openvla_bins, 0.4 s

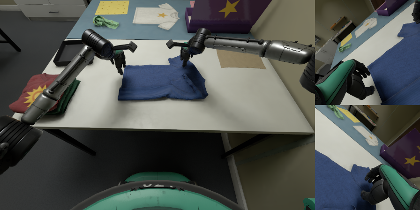R 133 -223 684, 0 46 89, 0 -89 46, 32, tips 15 24 124, 21 70 125, 4 70 125, -13 71 121, -28 72 109. L -165 -169 620, 1 54 84, 0 84 -54, 32, tips 15 -23 125, 21 -70 125, 4 -70 126, -12 -70 122, -28 -72 109. Base. Head 0 51. Camera 1296, 0 -54 -84

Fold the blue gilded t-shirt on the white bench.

129 125 126 125 128 129 84 128 128 128 128 128 128 128 128 128 128 128 128 128 128 128 128 128 128 128 128 128 84 128 128 128 128 128 128 128 128 128 128 128 128 128 128 128 128 128 128 128 128
